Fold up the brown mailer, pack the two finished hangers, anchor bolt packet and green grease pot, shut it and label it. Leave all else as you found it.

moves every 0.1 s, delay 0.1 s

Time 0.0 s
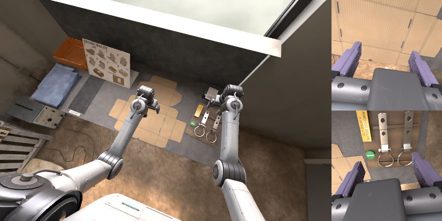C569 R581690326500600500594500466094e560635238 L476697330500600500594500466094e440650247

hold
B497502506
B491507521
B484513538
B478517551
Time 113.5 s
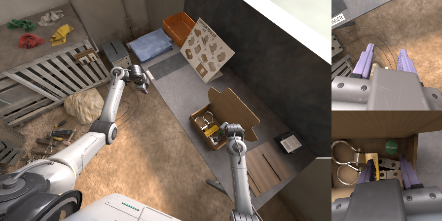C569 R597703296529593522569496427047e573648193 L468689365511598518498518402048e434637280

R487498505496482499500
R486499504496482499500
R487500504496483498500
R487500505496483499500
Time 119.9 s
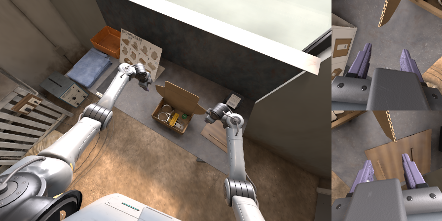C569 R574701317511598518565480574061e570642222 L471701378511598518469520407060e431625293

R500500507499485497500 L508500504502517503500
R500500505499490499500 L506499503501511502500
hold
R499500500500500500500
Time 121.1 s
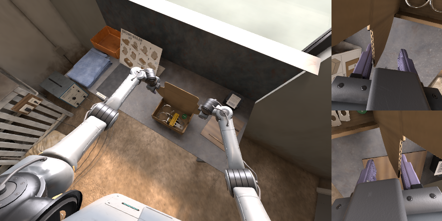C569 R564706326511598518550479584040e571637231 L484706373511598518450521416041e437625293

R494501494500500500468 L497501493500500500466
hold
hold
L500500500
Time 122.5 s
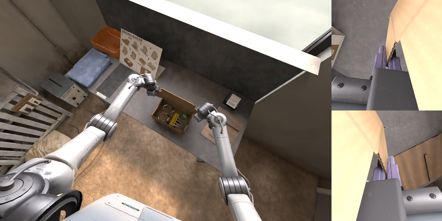C569 R559708320511598518579481558007e565643224 L482708365510598518487519403007e434634283

R491502496502518504500 L502501491498482497500
R491502497502518503500 L502502491498482496500
R491501497502518503500 L503501491498482496500
R491501498502518503500 L503501492498482496500
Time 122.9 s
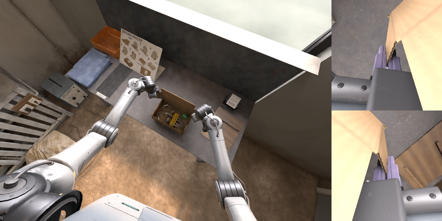C569 R555708318511598518593484533007e562645221 L482708361510598518515516403007e435638277

R491501499502518503500 L504501492499482497500
R491501500502518503500 L504501493499482497500
R491501500502517504500 L505501493498482496500
R491501501502517504500 L505501493498482496500
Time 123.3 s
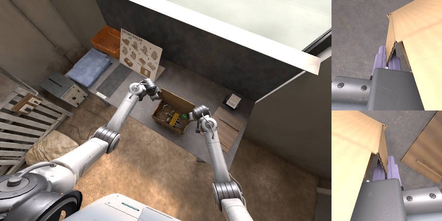C569 R551709317511598518599488506007e559646219 L483709358510598518542512410007e436642272

R491501501503518503500 L505501493499482496500
R490502501503518503500 L505502493499483496500
R490502501504517503500 L506502493500483495500
R491503501505517502500 L506503493500482494500
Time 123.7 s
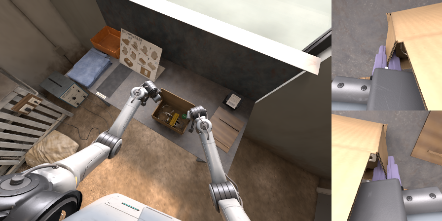C569 R548709318511598518597493478007e556646219 L485709354511598518565507424007e438644266

R491503501505517502500 L506503493501482494500
R491503501505517502500 L506503494501483494500
R491505500507514500500 L504505493503486493500
R492508497510511498500 L502508492507489492500
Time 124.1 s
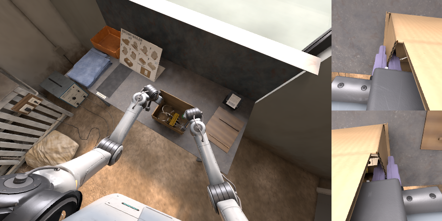C569 R544710318513596523588499453007e555647218 L487710351513597522583501444007e439647260

R492512494513506495500 L498512491511493491500e486509469
R493515492514502493500 L496515490514497491500
R494517491515500492500 L495516491515499491500
R495517492515500491500 L495517492515500492500
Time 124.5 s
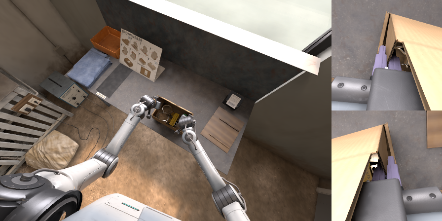C569 R540715316523589539583503444007e562647214 L487715347523589540589497454007e433651247

R496518492514499491500 L495518493515501492500
R497519493513498491500 L496518494515502492500
R498519493513498490500e488500507 L496518495515502492500
R498517494513499490500e482501507 L496517495514501493500
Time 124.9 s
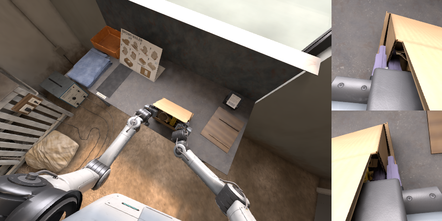C569 R539722313535573559584504445007e564647214 L485722344535573559588497452007e426652237

R498510496508499494500 L497510496508500496500
R499504498
hold
hold
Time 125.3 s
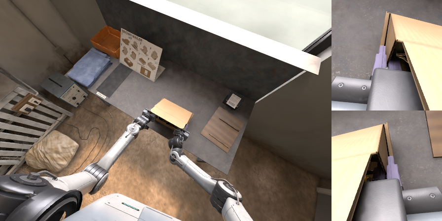C569 R538726311540561568585503447007e559647217 L484726343540561568587497451007e424652234

R500501500500500500519 L500501500500500500519
hold
hold
hold
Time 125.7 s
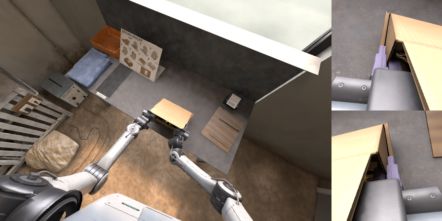C569 R538726311541561568585503447010e558647216 L484726343540561568587497451015e424652234

L501500500
hold
hold
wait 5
R499498498500500501500 L498497498
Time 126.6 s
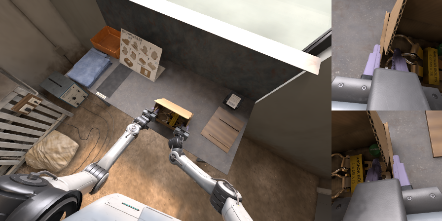C569 R538726311540561568585503447026e558647216 L484727343540561568587497451026e424652234

R493488486499499502500 L489485486500501502500
R487480474498498505495 L480473477500503504508
R490487477496496510500 L476473484500507508500
R498496489494494513491 L475475502501510511514
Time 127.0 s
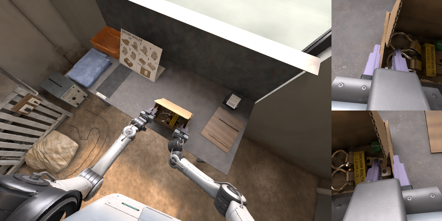C569 R535721305537564567586505448026e564647212 L479720337540563567586500449026e418651227

R504500499494493515500 L477476514501512513500
R504503499494492516489 L478479514501512514514
R504505498493492516500 L480481511501512514500
R504504498493492516496e517496483 L484480509502513514505
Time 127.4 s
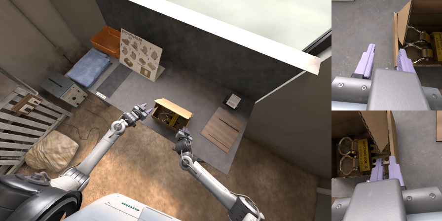C569 R535721302515576564588520456013e576647201 L469710340538569562575516436045e405648231

R504504498493492516500e514495488 L489479508502513514500
R505504498493493517500 L496479505502513513504
R505504497493493517500 L502479501503514512500
R504503497493492516492 L505478499503514511505
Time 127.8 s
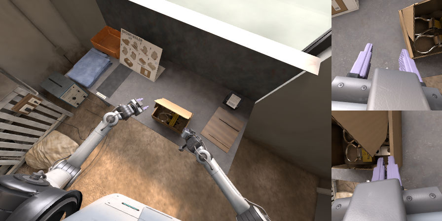C569 R536723301489582556585537463007e581645196 L464701343534575557556532424054e397644239

R504503497493492516500 L507478498503514511500
R504502497493493516500 L509479497503515511504
R503501498495496510500 L510479497503515511500
L510478497503514511504
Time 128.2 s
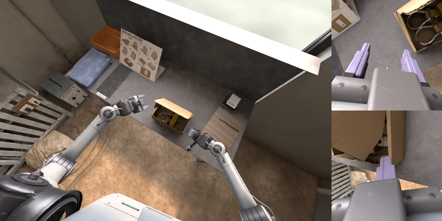C569 R538724300464581546578553468000e584644199 L467691342533578553531544416063e393641245

L509478496503514512500
L510479496503515511504
L512478496503515511500
L514479494504514511500
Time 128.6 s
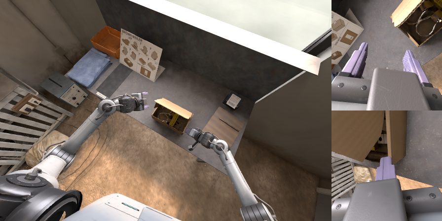C569 R538724300461581544577555468000e584643200 L472682341531581550503552415071e392638253

L523482488504514510500
L531484481504513509500
L539487477504512507500
L544491474504511506500
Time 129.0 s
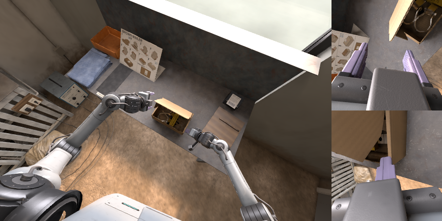C569 R538724300461581544577555468000e584643200 L481673335529582549477556420071e398639260

L545493472505510505500
L542493474505509505500
L525495484503506503500
hold
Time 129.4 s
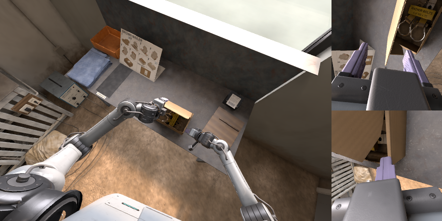C569 R538724300461581544577555468000e584643200 L500669323529581551460559430071e408641264

L499501499
hold
hold
R494505503 L522499503500500499503
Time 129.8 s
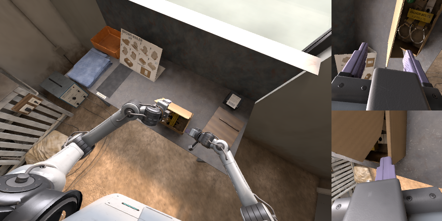C569 R538724300461581544577555468000e584643200 L502669322530581551458559431071e408641265

R489510506 L544498507501500499505
R490510507 L552496509502500499500
R493510505 L548499507502500499500
R496510501 L535512506
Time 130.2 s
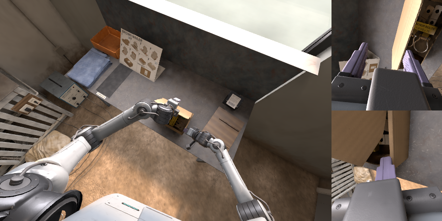C569 R535727302461581544577555468000e581644203 L518668324531580552459560432071e419639274

R499509500 L519523505
R500506500 L500528493
L488528479
L483529473
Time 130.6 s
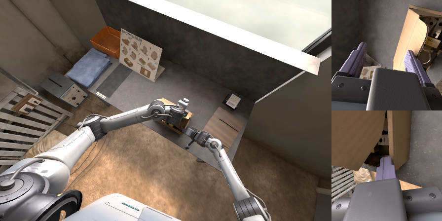C569 R533730302461581544577555468000e579645204 L527676325531579553459561432075e422633283

L484529474
L487530480
L491530487500500500500
L495533494
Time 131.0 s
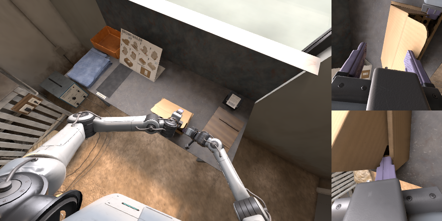C569 R534730302461581544577555468000e579645204 L521689314532579553460562432075e415629286

R500503500500500500500 L498534498500500500495
R501500499 L500528501501500500500
R502497499 L499522500502500500491
R504497497 L498521498503500499500
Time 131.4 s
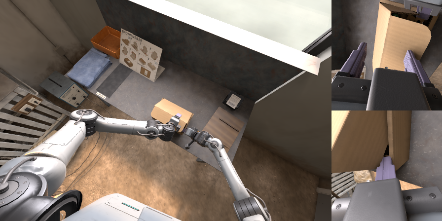C569 R534730302460581543577555468000e579645204 L520702313532578553461562432074e417628288

R507499496 L500520498504500498487
R507504497 L502519501506500497500
R503507499 L504517504509500495495
L504516506512500493500
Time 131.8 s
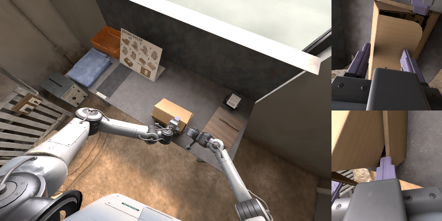C569 R536730301461581543577555468000e581644203 L519710312534574558463567436061e421627289

R501504499 L504517506513500493500
L503518504513500493500
L502518503513500493497e528514486
L501515501510500494500e522514484
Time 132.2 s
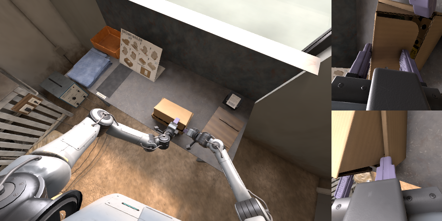C569 R536731301460581544577555468000e580644204 L520717314541558570471581450057e431630288

L501513500507500496500e513515481
L500508499504500498500e506510485
L501503500
hold
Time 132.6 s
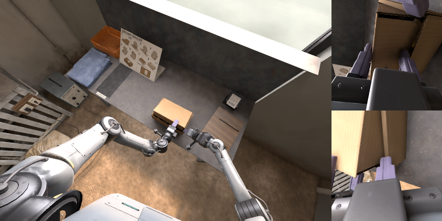C569 R536730301460581544577556468000e580644203 L520723313545547576476588460054e437636281

hold
L500501499493500504503
L499501497487499508506
L498500497485500509500
